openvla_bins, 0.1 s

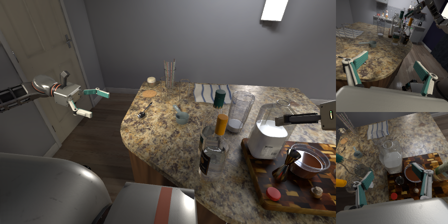R 389 32 489, 5 16 99, 100 4 -5, 124. L -293 -32 739, 95 31 2, -17 58 -80, 143. Camera 590, 0 -81 -59

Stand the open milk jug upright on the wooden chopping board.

done
